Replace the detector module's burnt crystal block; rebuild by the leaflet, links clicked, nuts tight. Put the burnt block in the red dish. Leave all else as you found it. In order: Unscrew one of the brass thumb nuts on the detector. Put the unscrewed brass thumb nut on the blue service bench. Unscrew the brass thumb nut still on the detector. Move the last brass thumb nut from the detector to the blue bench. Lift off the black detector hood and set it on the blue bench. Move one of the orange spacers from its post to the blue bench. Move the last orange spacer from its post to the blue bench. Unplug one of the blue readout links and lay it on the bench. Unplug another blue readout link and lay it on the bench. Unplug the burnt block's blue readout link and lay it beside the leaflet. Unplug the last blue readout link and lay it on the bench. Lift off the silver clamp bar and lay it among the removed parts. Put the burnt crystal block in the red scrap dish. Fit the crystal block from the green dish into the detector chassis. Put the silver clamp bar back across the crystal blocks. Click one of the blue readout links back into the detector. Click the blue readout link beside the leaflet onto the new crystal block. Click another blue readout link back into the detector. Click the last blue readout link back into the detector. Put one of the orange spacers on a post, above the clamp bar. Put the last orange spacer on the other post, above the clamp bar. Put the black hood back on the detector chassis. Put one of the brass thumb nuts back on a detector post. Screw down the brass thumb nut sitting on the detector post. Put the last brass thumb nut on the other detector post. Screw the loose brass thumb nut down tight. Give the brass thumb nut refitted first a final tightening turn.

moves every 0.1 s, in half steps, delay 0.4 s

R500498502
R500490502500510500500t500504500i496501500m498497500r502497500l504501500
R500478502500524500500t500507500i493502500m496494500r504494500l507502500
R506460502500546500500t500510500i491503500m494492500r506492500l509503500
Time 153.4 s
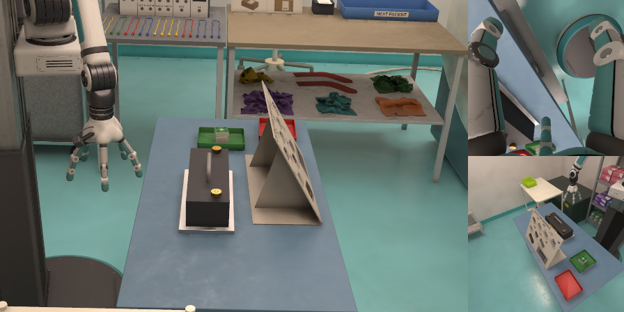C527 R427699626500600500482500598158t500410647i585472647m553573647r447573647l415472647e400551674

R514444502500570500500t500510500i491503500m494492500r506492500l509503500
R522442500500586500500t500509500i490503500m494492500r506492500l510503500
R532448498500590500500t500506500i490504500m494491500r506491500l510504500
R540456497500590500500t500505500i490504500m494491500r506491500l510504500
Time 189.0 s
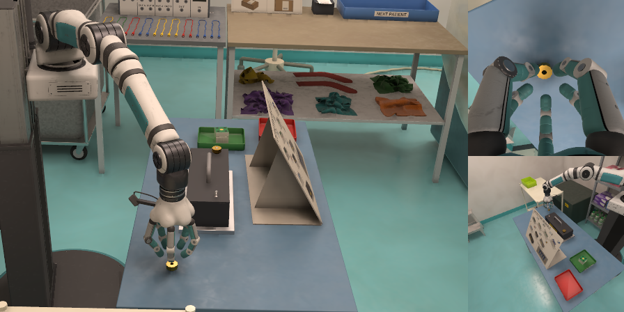C527 R474726582500600500595500530042t500472647i527492647m517524647r482524647l473491647e423624662

R518458598502542500500
R520470600502544500500
R520480602502546502500
R520488606502546502500
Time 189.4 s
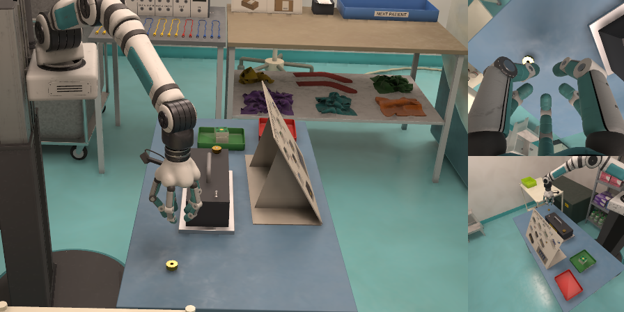C527 R476707595500600499600500502040t500472647i527492647m517523647r483523647l473491647e422601670

R520492606500546500500
R520496606500548500500
R520498606502548500500
R520498604502546500500
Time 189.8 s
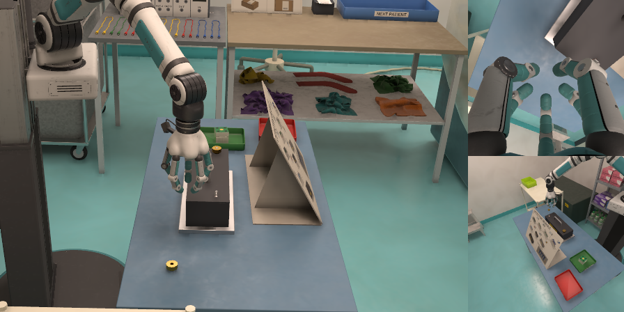C527 R481700617500600500595500468040t500472647i527492647m516523647r483523647l473491647e422586683

R520498604502546498500
R520498606500544498500
R518496606500542500500
R518498604502542500500
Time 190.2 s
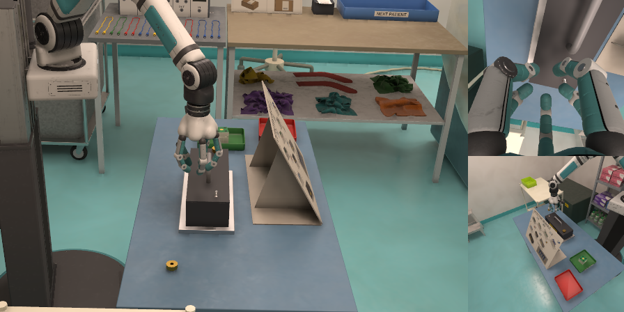C527 R486700640500600500577500436040t500472647i527492647m516523647r483523647l473491647e423578694

R520498604502540500500
R520498604502536500500
R518500600502534500500
R515506584500528498500
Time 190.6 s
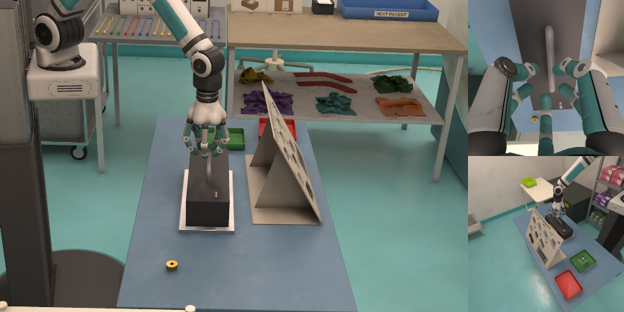C527 R490700661500600499555499416040t500472647i527492647m516523647r483523647l473491647e424572705

R511516564500522500500
R507522534502512500500
R502524510
R498514500
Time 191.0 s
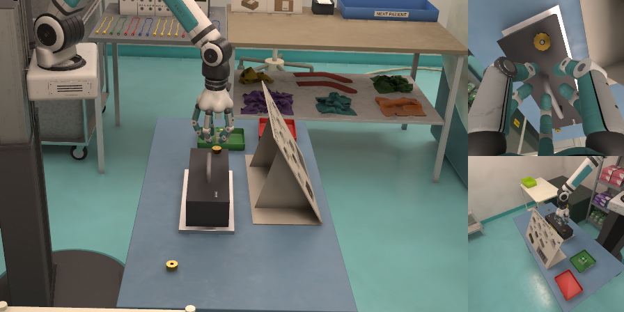C527 R496700687500600500524500403040t500472647i527492647m516523647r483523647l473491647e425570715

R496504498
hold
hold
hold
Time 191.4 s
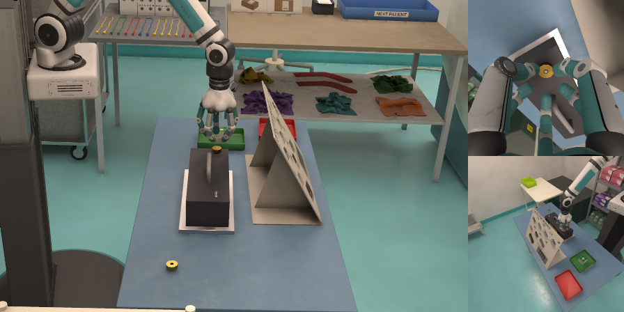C527 R498704696500600500514500401040t500472647i527492647m516523647r483523647l473491647e428571718

hold
hold
R500498498
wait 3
R498520500
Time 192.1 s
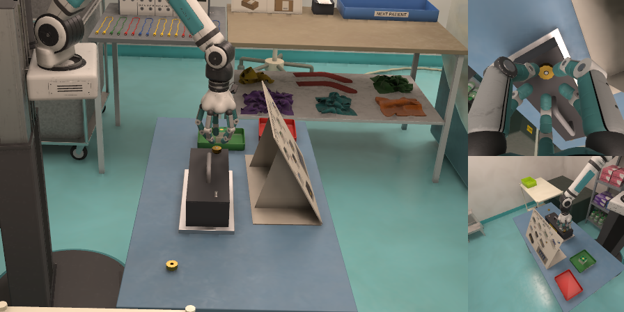C527 R498705695500600500514500401040t500472647i527492647m516523647r483523647l473491647e428571718

R498540500
R498544500
R498534500
R496518500
hold
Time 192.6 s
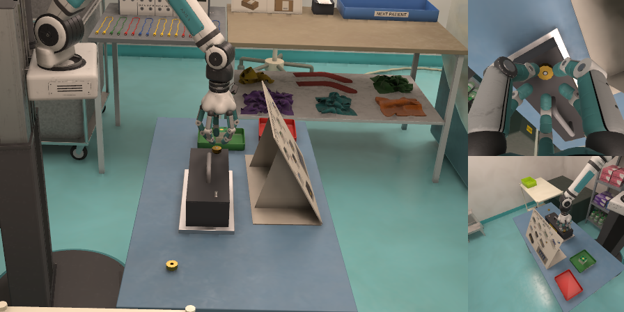C527 R498707695500600500514500401040t500472647i527492647m516523647r483523647l473491647e429572717

hold
hold
Rt500502500i498500500m499498500r501499500l502501500
Rt500506500i494501500m497495500r503496500l505502500
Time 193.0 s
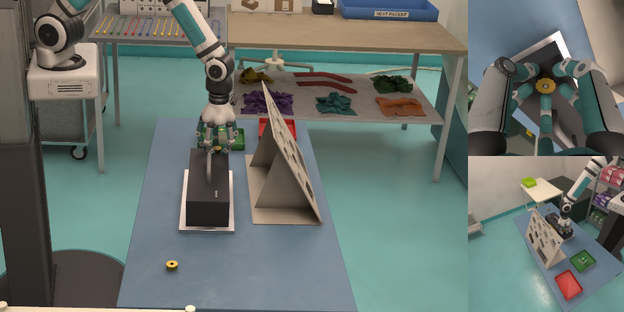C527 R498715695500600500515500401040t500472647i527492647m516523647r483523647l473491647e433576716

Rt500509500i491502500m495493500r505493500l508503500
R498498500500502500500t500511500i489503500m493491500r507491500l510503500
Rt500506500m496495500r507491500l511504500
R498498500500492500500t500500499i499501499m499499499r501499499l506502499
R498500500500456500500t500509495i488504493m492490493r507490493l511504493
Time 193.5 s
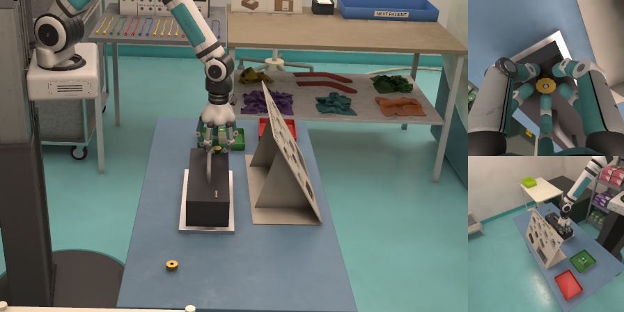C527 R498715695500600500514500401037t500474647i525492647m515521647r484522647l475492647e433576716

R500502500500420500500t500517490i477507485m486480485r513481485l520507485
R500500500500404498500t500520489i473507482m484476482r516478483l524510483
R498498500500400498500t500521488i471507481m485474481r518477481l526512481
R498496500500400500500t500521487i471507480m485474480r520477480l526513480
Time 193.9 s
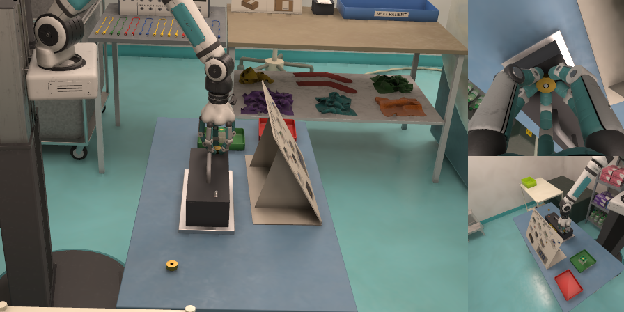C527 R497714695500600500515500401024t500480648i519494648m512516648r488517649l481494649e433576716

R500496500500400500500m486473480l526514480
R500498500500400500500
R500496500500400500500
R500496500500400500500
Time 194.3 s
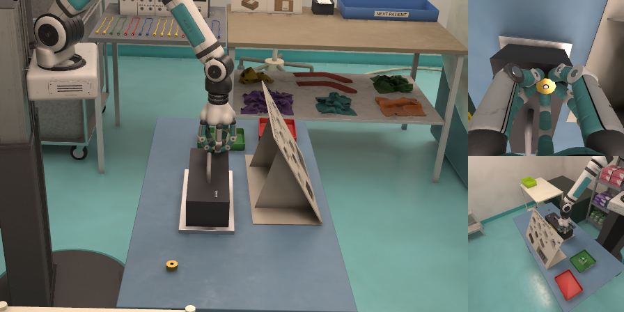C527 R497715695500600500575500434021t500482646i518495646m509516647r487515647l483492646e433576716

R500498500500400500500
R500498500500400500500
R500496500500400500500
R500498500500398498500
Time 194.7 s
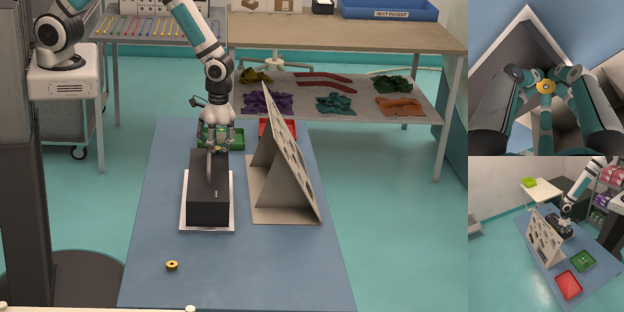C527 R497715695500600500600500505021t500482646i517494646m510516647r489515646l483493646e433576716

R500498500500396498500i472510481l525514481
R500496502500396500500
R500498502500396500500
R498498502500396500500
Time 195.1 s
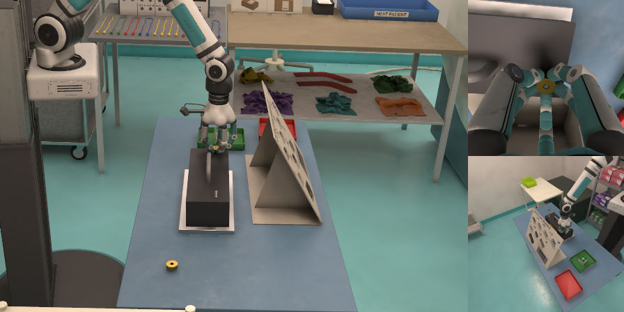C527 R497715695499600500575500566021t500482646i517493646m510515647r489515646l483493646e433576716

R498498502500398500500
R498498500500400500500i472512480r516475480
R498498500500400500500
R498498500500412498500
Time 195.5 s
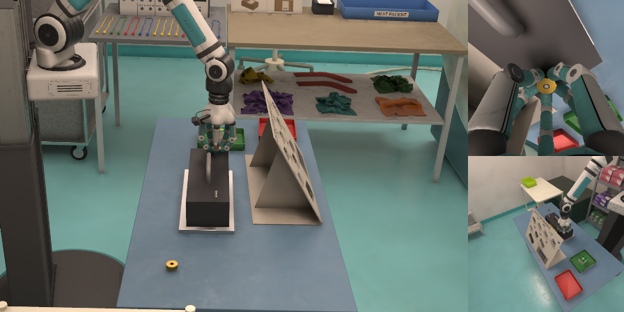C527 R498715695500600500495500600021t500482646i517493647m511515647r490516646l483494646e433576716

R498498500502452498500
R498498500500486500500
R498498500500498500500
Rt500520488m485473479l525512481
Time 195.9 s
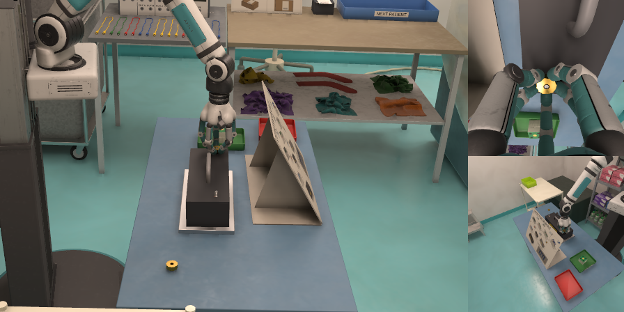C527 R498715695499600500426500568021t500482646i517493647m511515647r489516646l483494646e433576716

hold
Rt500513493i481508488m490481488r512483488l517509489
Rt500503499i495502498m497495498r503496498l504502498
Rt500499500i501500500m500501500r499500500l499500500
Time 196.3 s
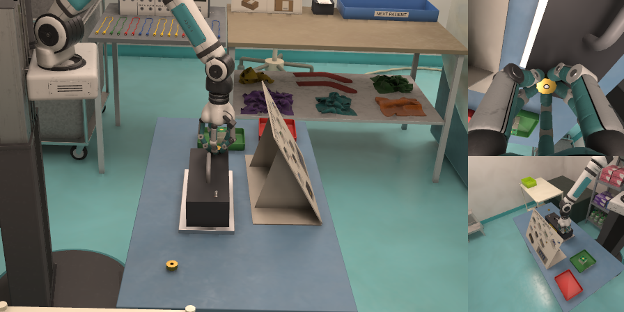C527 R498715695500600500413500550021t500482646i517493647m511516647r489516646l483494646e433576716

hold
R498498500500512500500t500499499m500500499r500500499
R498500500500552500500i500500499m500500499r500500499l500500499
R498500500500586500500t500497499i503499499m502502499r498503499l497499499
R498498500500598500500t500494500i506499500m504505500r496504500l494498500
R498498500500600500500t500494500i506499500m504505500l493498500
R498498500500602500500i503500500m502503500r498502500l496499500
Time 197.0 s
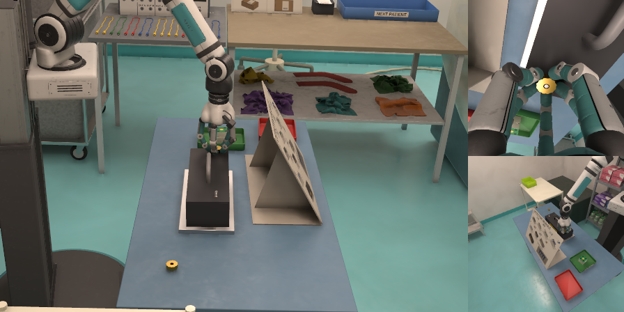C527 R498714695500600500414500551025t500480647i519493647m512517647r488517647l481493647e433576716

R498498500500604500500t500499500m500501500l499500500
R498498500500604500500m499499500
R498498500500604500500
R498498500500602500500
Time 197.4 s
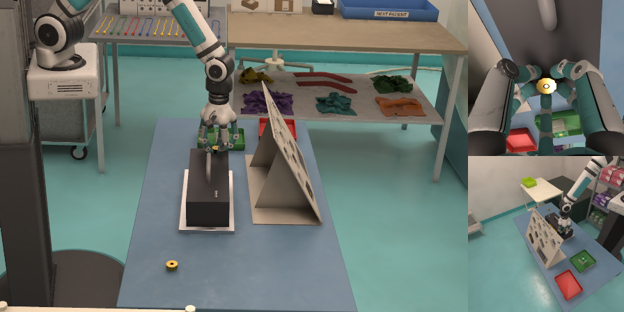C527 R498715695500600500471500596035t500475646i524492647m515521647r485521647l476492646e433576716

R498498500500600500500
R498498500500600500500
R498498500500600500500
R498498500500600500500
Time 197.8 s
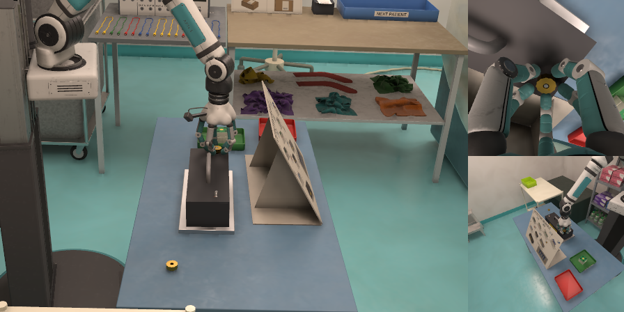C527 R498715695500600500540500592037t500474646i525492646m515522647r485521646l475492646e433576716

R498498500500600500500
R498498500500600500500
R498500500500600500500
R498500500500600500500
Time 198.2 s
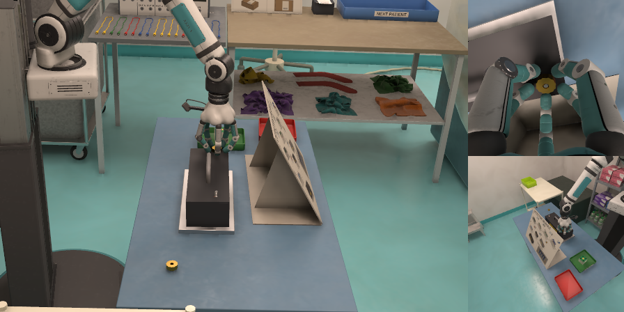C527 R498715695500600500596500529036t500474646i525492646m515521647r485521646l475492646e433576716

R498498500500598500500
R498498500500598500500
R498498500500600500500
R498498500500580500500
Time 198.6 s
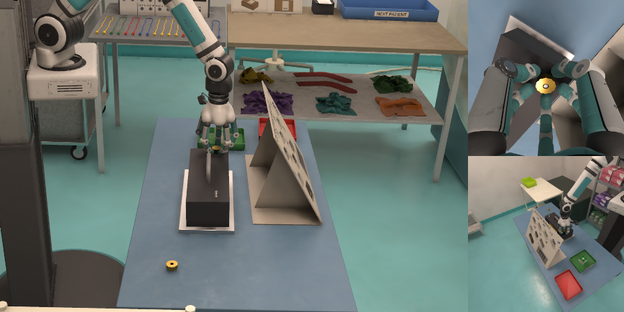C527 R498715695500600500593500462036t500474646i525492646m515521647r485521646l475492646e433576716

R498498500500540498500
hold
hold
Ri499500500m499499500
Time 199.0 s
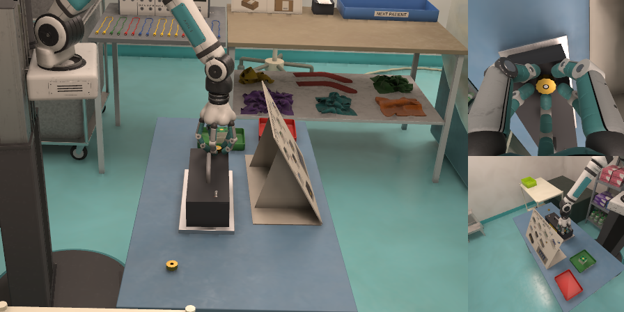C527 R497715695500600500532500405036t500474646i525492646m515521647r485521646l475492646e433576716

Rt500504500i496502500m497496500r502497500l504501500
Rt500507500i493503500m495493500r504494500l507502500
R498498500500502500500t500510500i490503500m494491500r506491500l510503500
Rt500510500i493502500m497495499r506491500l510503500
R498498500500492500500t500499500i499500500m498498499r501499500l501500500
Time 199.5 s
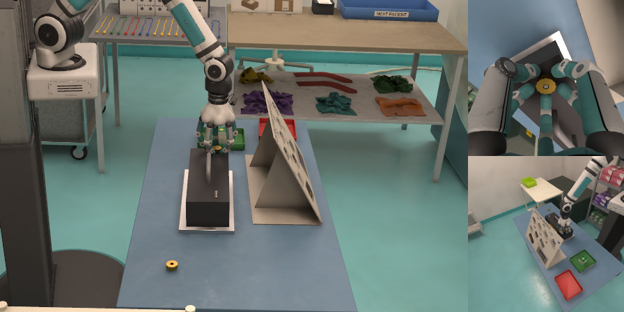C527 R498715695500600500514500401036t500474646i525492646m515521647r485521646l475492646e433576716

R498500500500456500500t500507495i489504493m492488492r507491493l511504493
R498502500500418500500t500515490i478507485m485479484r514482485l521507485
R498500500500404500500t500521487i471509479m481473478r518476479l528510479
R498498500500400500500i473508481m482475479r518478481
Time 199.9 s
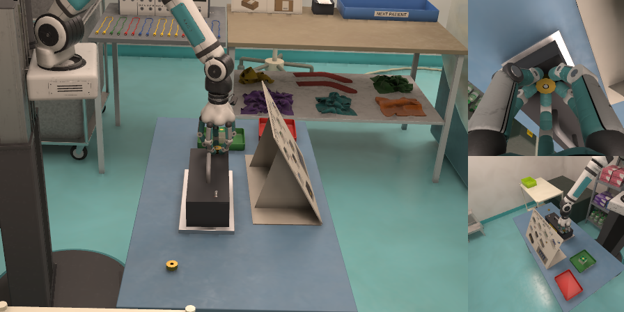C527 R498714695500600500513500401024t500481647i519494648m512516648r488516648l481494648e433575716

R498498500500400500500t500519488l527509481
R498496500500400500500
R498496500500400500500
R498496500500400500500
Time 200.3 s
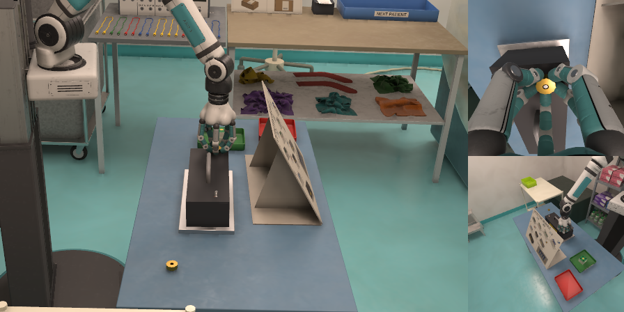C527 R498715695500600500561500421021t500481646i517495646m511515647r488515646l482494646e433576716

R498496500500400500500
R500498500500400500500
R500498500500400500500
R500496500500400500500
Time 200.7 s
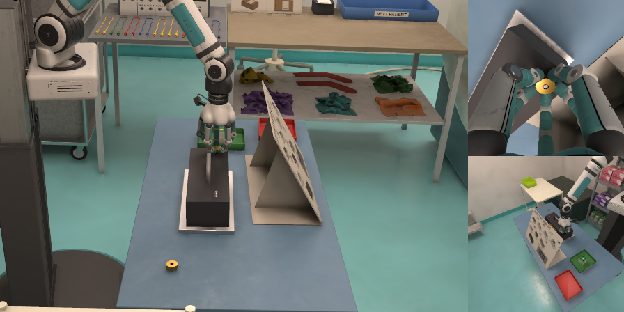C527 R497715695500600500599500486021t500481646i517494646m511515647r489515646l482494646e433576716

R500498500500400500500
R500498500500398498500
R500496500500396498500
R500498500500394500500
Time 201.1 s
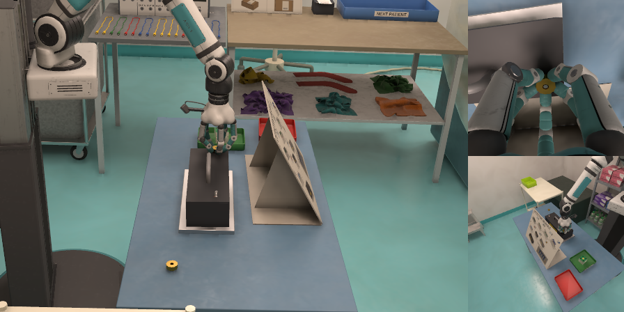C527 R497715695500600500581500559021t500481646i517494646m511515647r489515646l482494646e433576716

R500498500500396500500
R500496500500398498500i474510481m483476480l527507481
R500498500500400498500
R500498500500400500500
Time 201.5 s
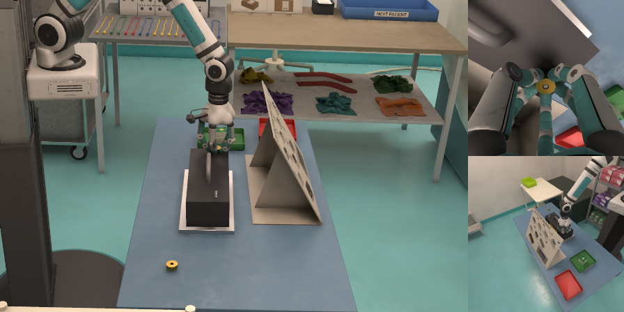C527 R497715695500600500526500597021t500481646i517494646m511515647r489515646l482494646e433576716

R500496500500412500500
R500498500500452498500
R498498500500486498500
hold
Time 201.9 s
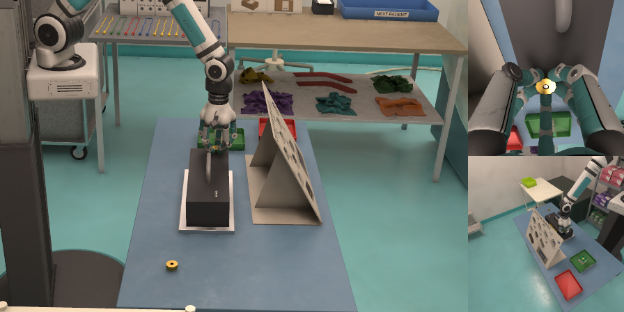C527 R497715695500600500441500581021t500482645i517495646m511515647r489515646l482494646e433576716

hold
Rt500513493i482505489m487483488r512485489l519505489
Rt500503499i495501498m497496498r503496498l505501498
Rt500499500i501500500m500501500r500501500l499500500
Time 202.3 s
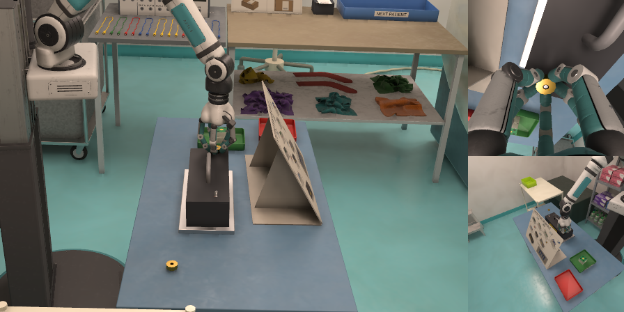C527 R497715695500600500414500550021t500482645i517495646m511515647r489515646l482494646e433576716

R500498502500506500500
R500498502500542500500t500499499m500500499r500500499
R498498500500582500500i500500499m500500499r499500499l500500499
R498498500500598500500t500497500i502500499m501502499r497502500l497498500
R498500500500600500500t500496500i503500499m502503499r497503500l495498500
R498500500500600500500t500497500i503500499l496499500
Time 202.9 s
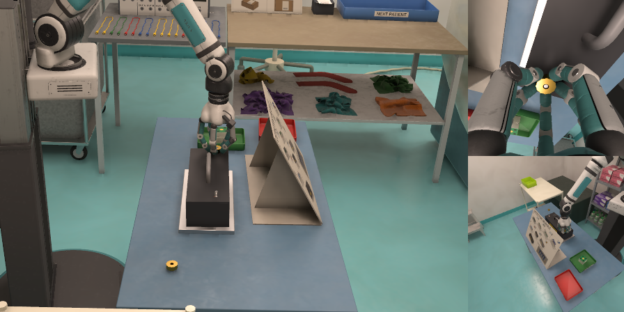C527 R497714695500600500414500551025t500480646i519494647m512517647r487516647l480493647e433576716

R498498500500602500500t500499500i502500500m501501500r499501500l498500500
R496498500500604500500i502499500m501502500r500501500
R496498500500606500500t500499501i502499501
R498498500500604500500l499500501
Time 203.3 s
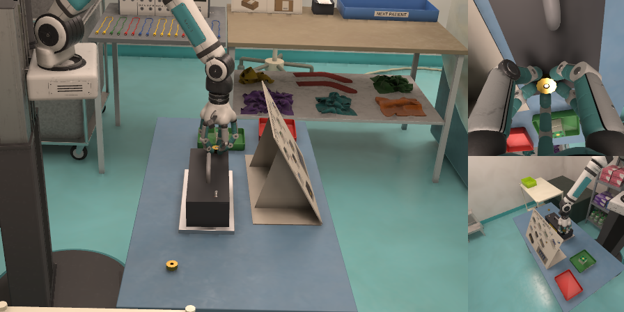C527 R498714695500600500458500591028t500478646i521494646m513518647r486518646l479493646e433576716

R498498500500600500500i501499501r500501501
R498498500500600500500t500499500r500501500
R498498500500600500500
R498498500500600500500
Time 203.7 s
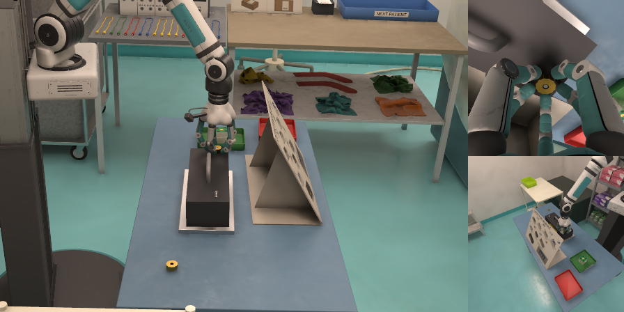C527 R497715695500600500536500593033t500476646i523493646m515520646r485520646l476492646e433576716

R498498500500600500500
R498498500500600500500
R498500500500600500500
R498500500500598500500
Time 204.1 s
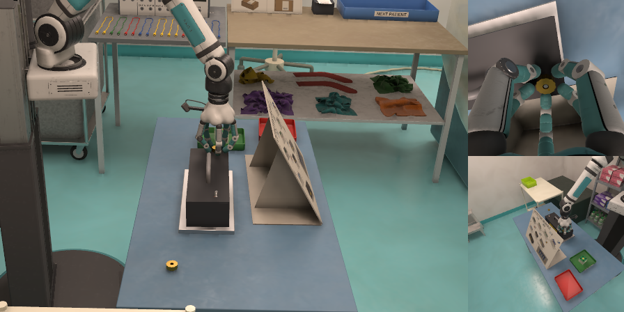C527 R497715695500600500595500532035t500474646i525492647m515521646r485521646l475492647e433576716

R498498500500598500500
R498498500500600500500
R498498498500600500500
R498498498500588500500
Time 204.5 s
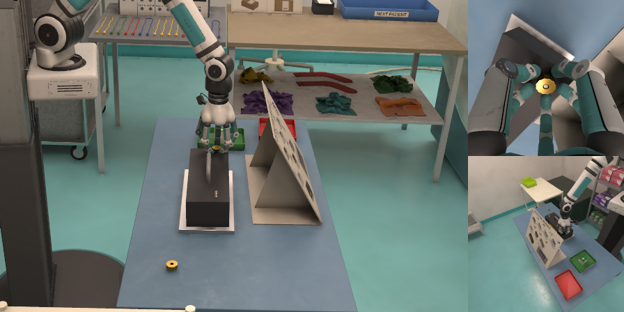C527 R497715695500600500594500466036t500474646i525492647m515521646r485521646l475492647e433576716

R498498500500548500500
R498498500500514498500
hold
hold
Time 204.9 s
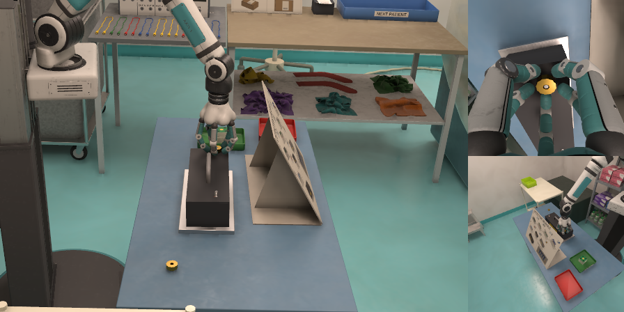C527 R497715695500600500535500406036t500474646i525492647m515521646r485521646l475492647e433576716

Rt500502501i497501500m499499501r501499501l503501500
Rt500505501i494502500m497496501r503496501l506502500
Rt500509500i491503500m495493500r505493500l509503500
Rt500508500i490503500m494491500r506491500l506501500
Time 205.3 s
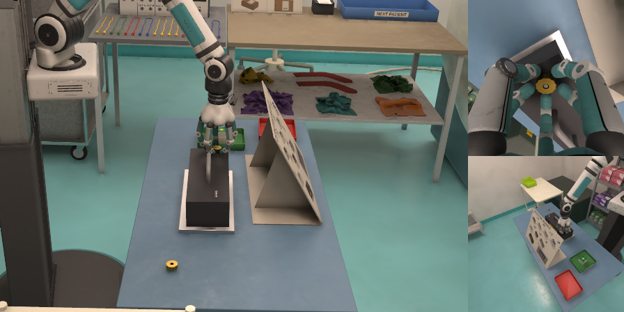C527 R497715695500600500514500401036t500474646i525492647m515521646r485521646l475492647e433576716

Rt500504499i499500499m496495499r504495499l506502499
R498500500500492500500t500505497i493502496m497495497r504494496l508502496
R498500500500458500500t500514492i482506488m490486489r511485488l519506489
R498500500500420500500t500521487i472509481m484478481r516477481l527509481
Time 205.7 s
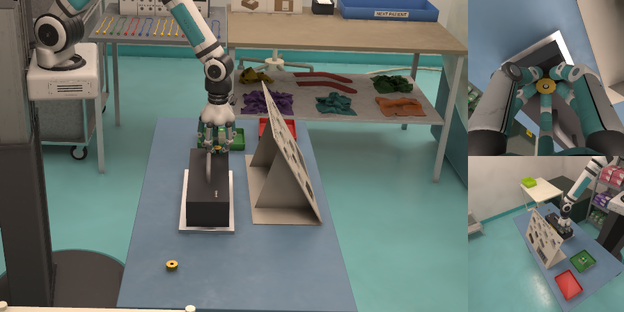C527 R497715695500600500514500401028t500479647i520494647m513518647r487518647l480494647e433576716

R498498500500404500500t500522486i469509479m483476479r518475479l529510478
R498496500500400500500i470507480m484476481r517476480l529511479
R498496500500400500500t500521487
R498496500500400500500l528511480
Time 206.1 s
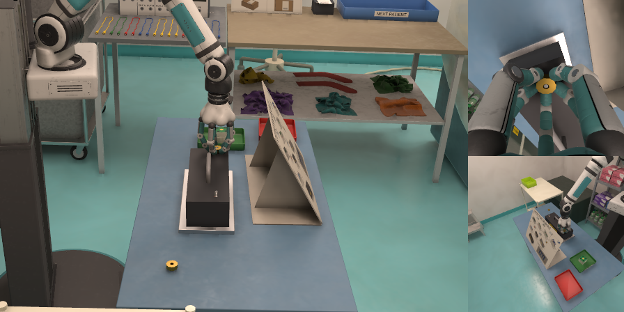C527 R497715695500600500536500407022t500481647i519495647m511515647r489515647l482494647e433576716

R498496500500400500500
R498496500500400500500
R498496500500400500500
R498496500500400500500
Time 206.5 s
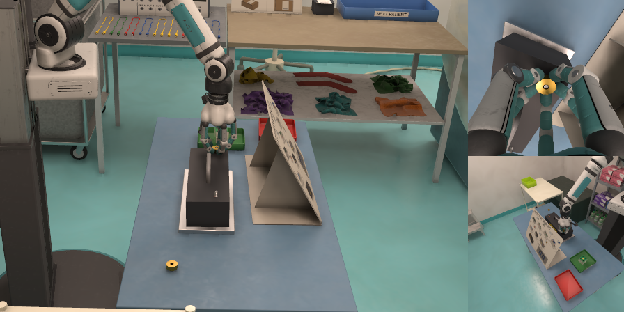C527 R497715695500600500591500458021t500482646i518496646m510515646r489515646l483494647e433576716

R496496500500400500500i470505480l528512479
R496498500500400500500
R498498500500400500500
R498496500500398500500
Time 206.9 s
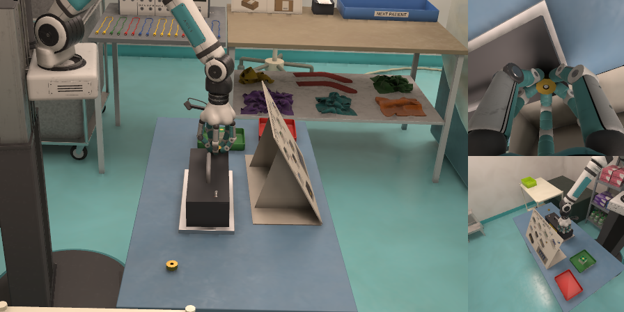C527 R497715695500600500597500524021t500482646i518496646m510515646r489515646l483494647e433576716

R496496500500396500500
R496498500500394500500
R496498500500396500500
R496496500500398500500
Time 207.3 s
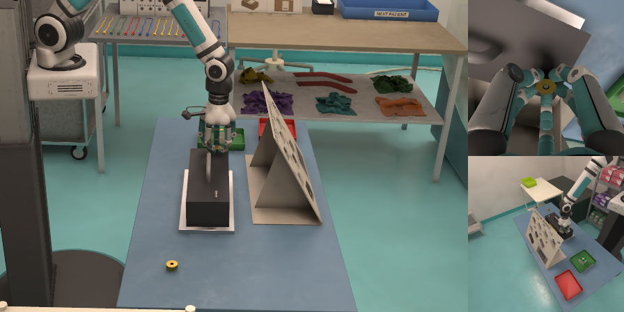C527 R497715695500600500553500585021t500482646i518495646m511515646r490515646l483495647e433576716

R496498500500400500500
R498498500500400500500
R498498500500412500500
R496498500500450500500i470505481m484476481r515475480l528511480
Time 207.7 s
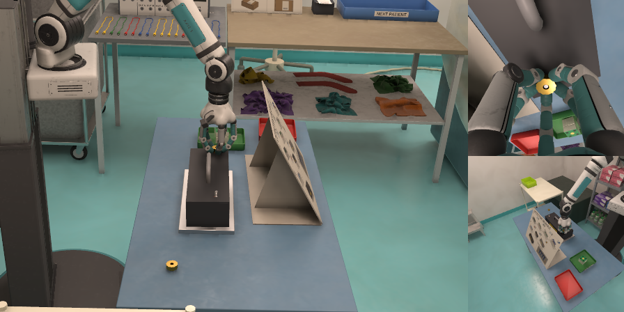C527 R497715695500600500467500594021t500482646i518495646m511515646r490515646l482495647e433576716

hold
hold
Rt500519489i473506483m486478483r514477483l526511482
Rt500509496i487502494m493490494r507489494l512505494
